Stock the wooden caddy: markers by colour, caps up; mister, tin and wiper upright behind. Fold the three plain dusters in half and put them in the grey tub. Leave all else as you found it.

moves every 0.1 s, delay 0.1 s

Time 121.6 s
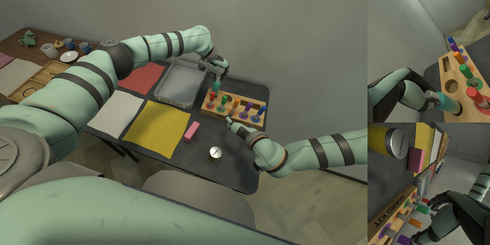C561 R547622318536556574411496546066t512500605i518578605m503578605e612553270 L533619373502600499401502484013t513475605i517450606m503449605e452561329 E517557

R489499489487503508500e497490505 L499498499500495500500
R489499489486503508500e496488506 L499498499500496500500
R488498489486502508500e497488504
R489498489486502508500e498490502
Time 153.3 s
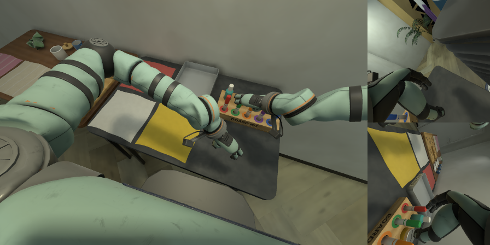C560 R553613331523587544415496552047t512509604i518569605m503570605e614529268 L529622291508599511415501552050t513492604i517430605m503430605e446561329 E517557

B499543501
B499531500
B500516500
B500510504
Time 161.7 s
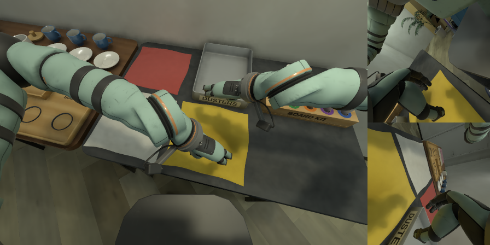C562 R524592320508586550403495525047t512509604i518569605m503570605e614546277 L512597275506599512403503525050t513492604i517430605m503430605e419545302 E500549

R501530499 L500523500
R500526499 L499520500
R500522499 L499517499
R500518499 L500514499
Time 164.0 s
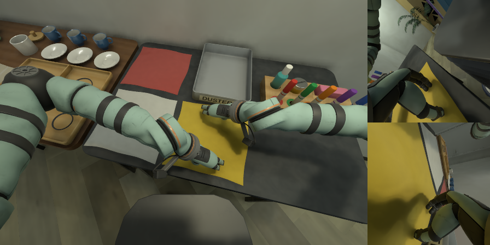C562 R525614321509586549404495526045t511509604i517569605m503566605e613562275 L513614276506599513403502526046t512492605i517433605m503433605e420560301 E500549

Rt502505500m500495500 Li500505500m500505500
Rt502500500i500495500m500495500 Li500505500m500505500
Rm500495500 Li500505500m500505500
Rm500495500 Lt501500500i500505500m500505500
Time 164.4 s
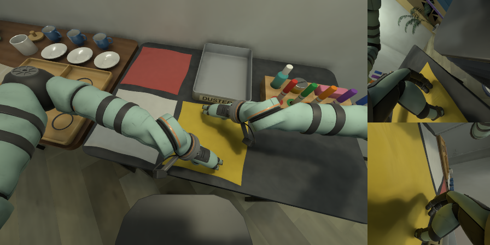C562 R525614321508586550404495526040t511511604i517567605m503560605e613562275 L513614276506599513403502526040t512491605i517438605m503439605e420560301 E500549

Ri501495500m500495500 Li500506500m500505500
R501501500500500500500m500495500 Lm500505500
Rm500495500 Li500502500m500505500
Rm500495500 Lm500505500
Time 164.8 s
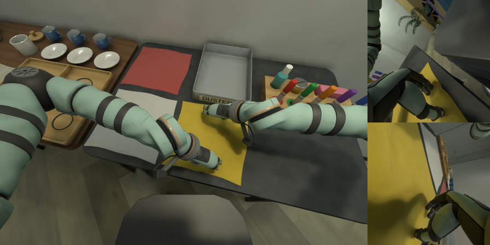C562 R524614321508586550403494526037t511510604i517566605m503554605e613562275 L513614276506599512403503526037t512492604i517439606m503445605e419560300 E500549

Rm500494500 Lm500505500
Ri500498500m500494500 Lm500505500
Ri500499500m500494500 Lm500506500
Rm500494500 Lm500506500
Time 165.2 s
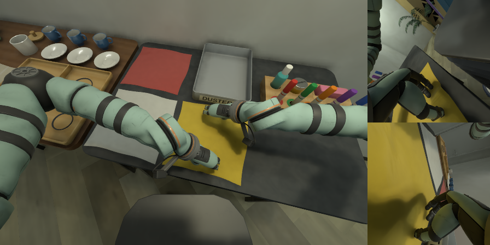C562 R524614321508586550403494526034t511510604i518566605m503548606e613562275 L513614276507599512403503526035t512492604i517439606m503451605e419560300 E500549

Rm500494500 Lm500506500
Ri501500500m500494500 Lm500506499
Rt502509499i500495499m500498498 Lt501496500i500503499m500502499
Rt502517498i500489499m500497497 Lt501489499i500508498m501502498
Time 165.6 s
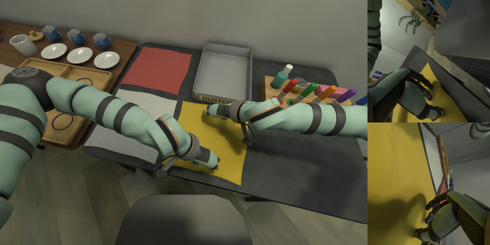C562 R524614321508586550403494525030t511511604i517567605m503540606e613562275 L513614276507599512403503526031t512492604i517439606m503458606e419560300 E500549

Rt503523496i500485498m501496496 Lt501481498i500513497m501503498
Ri500486498m501495498 Lt502476496i500515496m501505497
Rt501512497i500487497m500495499 Lt502477496m500505498
Rt500507498i500489497m500496499 L502501499500500499500t502480496i500507498m500505499
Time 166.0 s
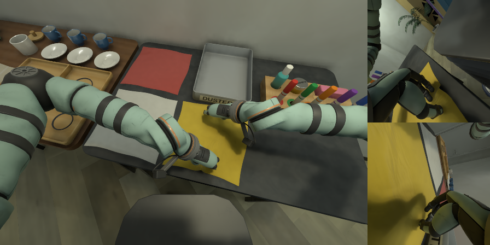C562 R525614321508586550403494526004t514530601i517559605m504536602e613562275 L513614276506599513403503526017t512486604i517451603m504462603e420560300 E500549

Rt500506499i500491498 Lt502486497i500505500m500505500
Rt500505499i500493499 Lt501491498i500505500
Rt500505499i500495499 Lt501491498i500506499
Rt500505499i500495499 Lt501490497i499507498
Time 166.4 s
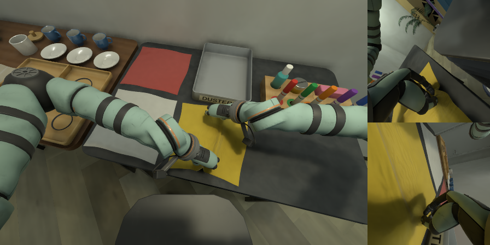C562 R524614321508586550404494526000t515536600i517549603m504533602e613562275 L513614276507599513403503526000t513471602i517456603m504467603e419560300 E500549

R499498499500500500500i500495499 L499499499t501489497i499508498
Rt500504499
R500499499i500495499 Lt502489496i500508497
Rt500505498 Lt502488496i500509496
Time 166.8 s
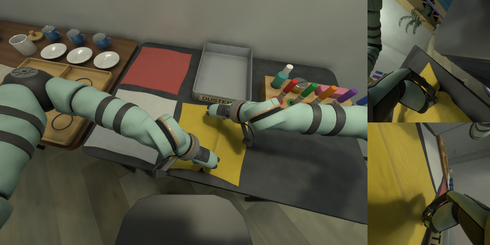C562 R524614321508586550404494526000t515538600i517547603m504533602e613562275 L513614276507599513403504526000t513470602i517457604m504467603e419560300 E500549

hold
Ri500495498
Rt498490504i501505502m499505503
Rt498495504i501501502
hold
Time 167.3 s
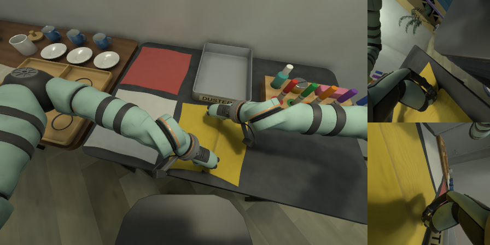C562 R525614321508586550404494526000t515538601i517547603m504534603e613562274 L513614276507599513403503526000t514465601i518460603m504467603e419560300 E500549

Rt499501502i501500502 Li499507497
Rt499503501i501498501
Rt499504500i500497500
Rt499504500i500497500m500502500
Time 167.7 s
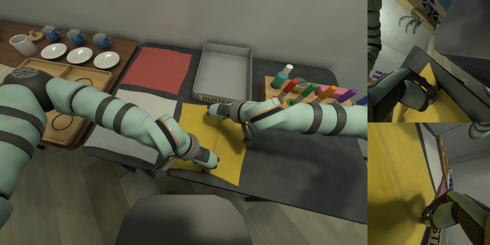C562 R525614321508586550404494526000t514535605i518546605m503538605e613562275 L513614276507599513403503526000t513465601i518459604m504467603e419560300 E500549

R500497499t499494499i500504500m500511500 L500498499
R500491499t500488499i500511500m500514500 L500497499
R499487500498500500500t500486499i500515500m500521502 L500496499
R499487500495500501500t500481500i500518500m501518500 L499495499
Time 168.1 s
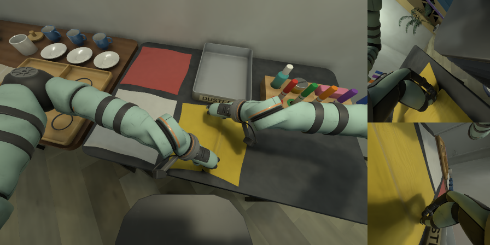C562 R525612320508586550404494526002t513532605i518548605m503546605e613561275 L513614276507599512403503526000t513465601i518459604m504467603e419560300 E500549

R500491499491499502500t500481500i500517500m501518500 L499495499
R500494499489499502500m500512499 L500495499
R500496500488500502500 L500496499
R500497500488500502500 L499496499
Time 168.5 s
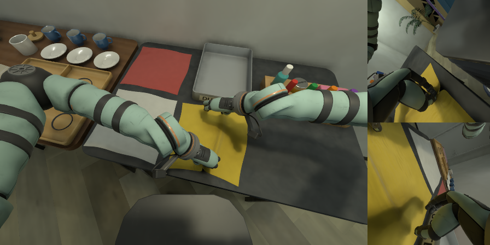C562 R525609320506591541403495525040t513514605i518567606m504566606e613554276 L513612276507599513403503526000t513465601i518459604m504467603e419559300 E500549

R500497500490499502500m500501500 L499496499m500498498
R499497500491499502500 L499496499
R499497500492500502500 L499496499m500498499
R500498499493500501500 L500496499t500501500i499503499m500497501
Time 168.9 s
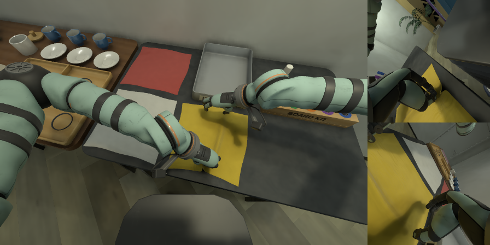C562 R525608320502597524403496525049t513508604i518570605m503570605e612550278 L513611276507599512403503526000t513465601i518459604m504465602e419558300 E500549

R500498499495500501500 L500497499t500509502i500498501m500495502
R499498499496500501500 L499497499t499506503i500498502m500495503
R499498499 Lt499502502i500499501
Lt500499501i500501500m500498501
